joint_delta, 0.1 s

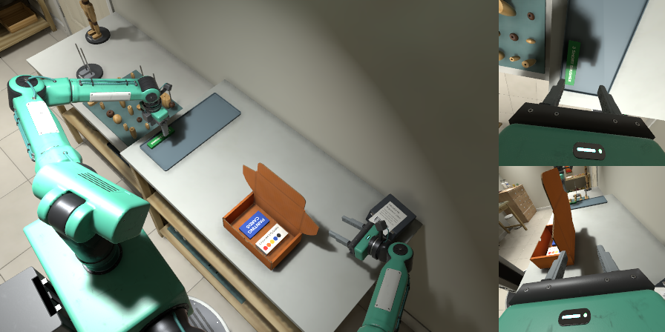R joints 61 38 -73 63 142 -72 -96, 671 -159 168, -15 93 -35, 99 15 -1, 60. L joints 60 87 -81 101 84 -69 24, 449 578 115, 1 0 -100, 16 -99 1, 65. Torso joints 715. Base. Camera 88 -427 1380, 35 43 -83, 78 -62 0

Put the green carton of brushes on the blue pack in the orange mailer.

R500500500499500499499500 L483504494460511528458500 B500500500
